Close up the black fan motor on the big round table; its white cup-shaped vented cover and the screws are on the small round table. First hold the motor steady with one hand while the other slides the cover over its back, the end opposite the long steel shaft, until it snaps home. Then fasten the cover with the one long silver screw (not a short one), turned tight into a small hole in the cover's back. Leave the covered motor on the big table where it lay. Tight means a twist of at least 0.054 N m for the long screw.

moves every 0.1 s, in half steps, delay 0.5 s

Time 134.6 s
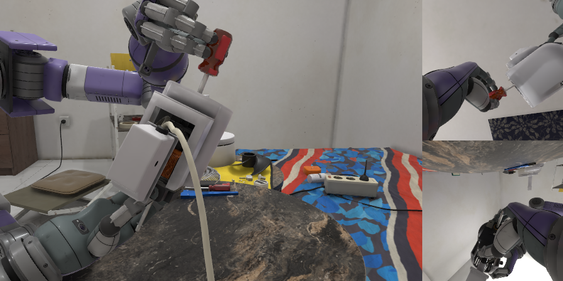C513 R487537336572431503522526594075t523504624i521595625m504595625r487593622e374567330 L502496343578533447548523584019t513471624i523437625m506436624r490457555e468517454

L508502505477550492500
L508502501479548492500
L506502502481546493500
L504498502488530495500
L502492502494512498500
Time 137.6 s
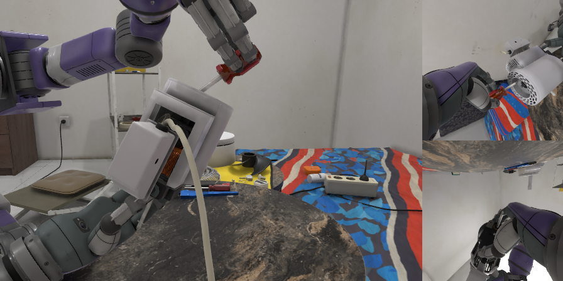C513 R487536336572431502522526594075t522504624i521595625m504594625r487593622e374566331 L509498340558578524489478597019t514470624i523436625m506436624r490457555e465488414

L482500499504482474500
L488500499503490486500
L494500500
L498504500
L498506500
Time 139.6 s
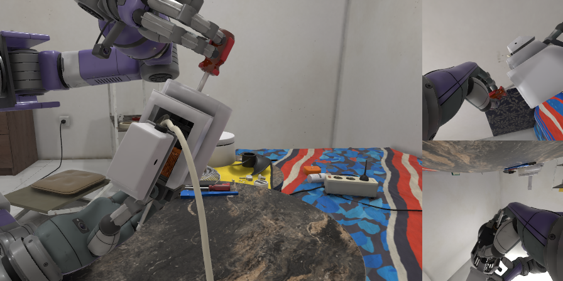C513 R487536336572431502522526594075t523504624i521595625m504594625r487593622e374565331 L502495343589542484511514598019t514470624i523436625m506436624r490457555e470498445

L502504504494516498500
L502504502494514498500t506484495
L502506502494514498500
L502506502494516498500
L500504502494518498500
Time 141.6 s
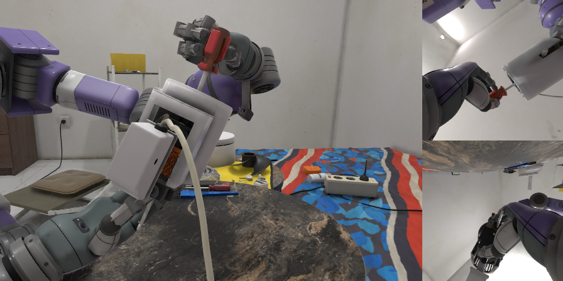C513 R487536336572431502522526594075t523504624i521595625m504594625r488593622e374566331 L503496344510498400594534508019t515470624i523436625m506436624r490457555e468528433

L489490487537442509500t502484495m500504499
L495494486535448511500
L501496484539448515500
L507496481546438520500
L514496479552428526500
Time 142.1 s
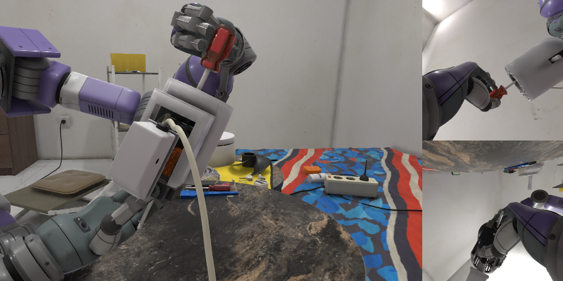C513 R487536336572431502522526594075t523504624i521595625m504594625r487593622e374566331 L504495343538516409585533542019t517470624i523436625m506437624r490457555e467529445

L519498482551428530500
L521502488547432532500
L518504495539442531500t501485495m500505498
L514504499530452526500
L508504499517472517500
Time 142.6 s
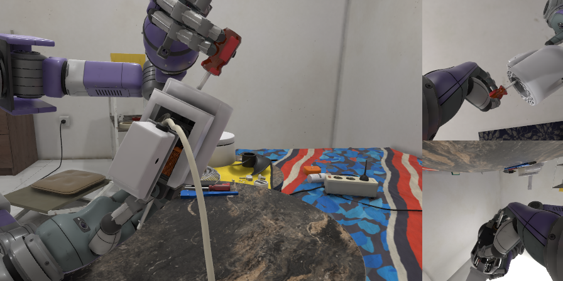C513 R487536336572430502522526594075t523504624i521595625m504594625r487593622e374566331 L504495340572551453546516587019t516470624i523436625m506436625r490457555e470508447

L502500500506490505500
hold
hold
L486494503504486478500
L477490508506474455500
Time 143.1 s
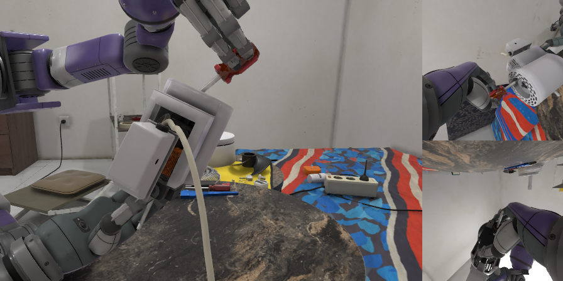C513 R487536336572431502522526594075t523504624i521595625m504594625r487593622e374566331 L509497340564576514495486599019t516470624i523436625m506436625r490457555e467490418

L470490506506472451500
L472494504504472454500e493488487
L478496500503478466500
L484498499504486478500
L492500501503494490500
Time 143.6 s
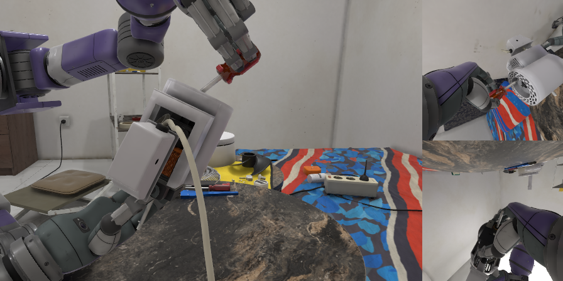C513 R487536336572431502522526594075t523504624i521595625m504594625r487593622e374566331 L509497340563573527482480596019t515470624i523436625m506436625r490457555e466488415

L496502500
L496504498
L496504498
L498504500
L498504500500502500500
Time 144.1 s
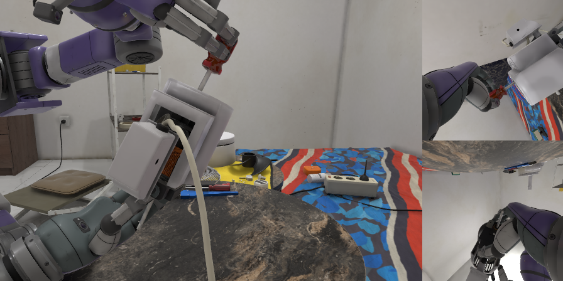C513 R487536336572431502522526594075t523504624i521595625m504594625r487593622e374566331 L503495342576547544457487589019t515470624i523436625m506436625r490457555e464486413

L496504502494518498500
L495502506486536495500
L497502512481544493500
Rt499559482 L495504510481548493500
L497504510479552494500
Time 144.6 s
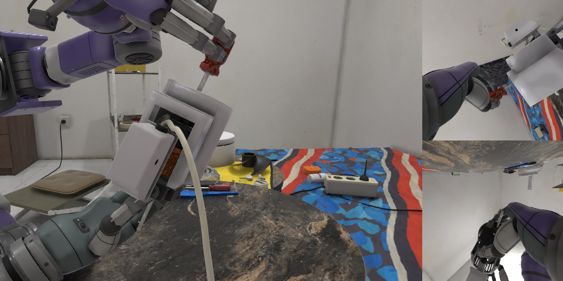C513 R487536336572431502522526594075t523504624i521595625m504594625r488593622e374566331 L502495342577545545455488588019t515470624i523436625m506436625r490457555e464487412

L497504512477554494500e507536610
L499506514477558492500
L499506514477562492500
L501510512477564492500
L501510512477562492500e480508580
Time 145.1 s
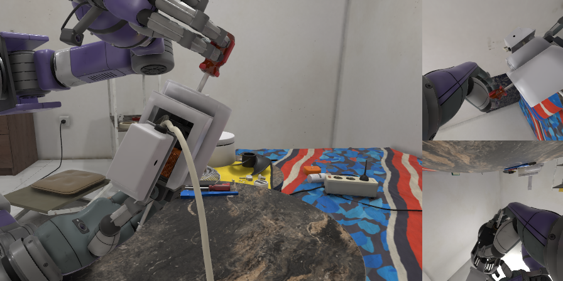C513 R487536336572431502522526594075t523504624i521595625m504594625r488593622e374566331 L502496342589544514484501599019t514470624i523436625m506436625r490457555e469493429

L501506510481544493500e484492553
L503504508488526497500e490486527
L500506504492520499500e495492512
Rt496559482i499461497r500491500 L504504504494516498500
L506504504494516498500
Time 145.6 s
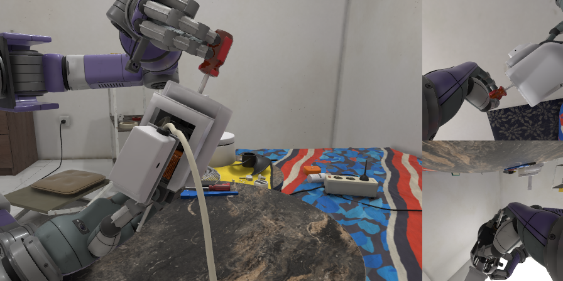C513 R487537336572431503522526594075t524504624i521595625m504594625r488593622e374566331 L502496343583534457538520590019t514470624i523436625m506436625r490457555e468503456

L502500504492518499500
L500502502492518497500
L504502502490528495500
L506502504485538493500t504485496i499509498m499507498
L508504505481542493500
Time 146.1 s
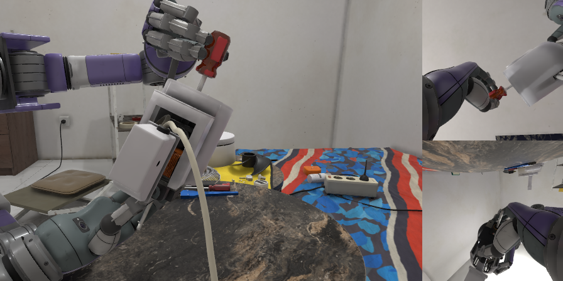C513 R487536336572431502522526594075t525504624i521595625m504594625r487593622e374566331 L502497343569525432562528573019t514470624i523436625m506436625r490457555e466502464

L508502505479546494500e502562428
Rt495559482m501480498r501491500 L508502505479548492500e503548407
L510504503481546491500e504524397
L506502502486536495500e503506411
L502498500494518498500
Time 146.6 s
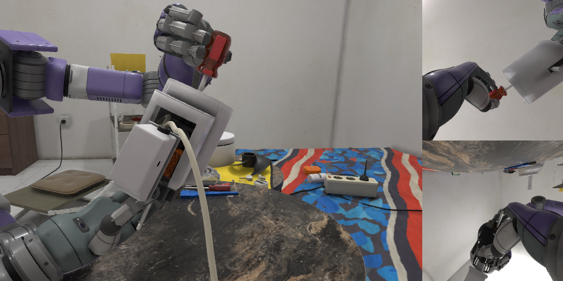C513 R487536336572431502522526594075t524504624i521595625m504594625r487593622e374566331 L502497344551515415579531553019t514470624i523436625m506436625r490457555e467519458

L502492500
L504488500e499498486
L502490498504490500500e496512500
L496492498514472503500e495520539
L492490497527454506500e496510575
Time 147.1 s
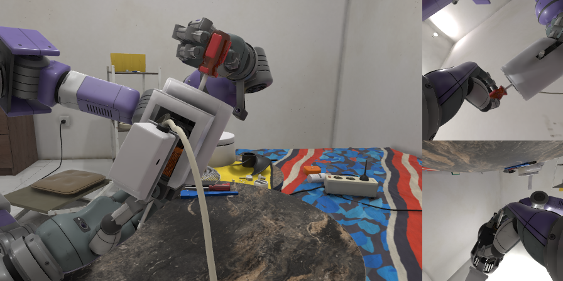C513 R487536336572431502522526594075t524504624i521595626m504594625r487593622e374566331 L503497345514497401594532512019t515470624i523436625m506437625r490457555e468529436

L489490491535442507500e501476588
L489494487539440509500
L491492487537444511500
L495494486537446511500
L501496484541444515500
